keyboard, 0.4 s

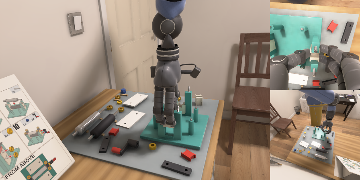R 75 332 574, 0 100 0, -42 -1 -91, 18, tips 0 -21 176, 15 19 178, -15 19 178. Camera 429, -3 38 92, 100 8 0

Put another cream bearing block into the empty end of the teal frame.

> f28 w1 x15
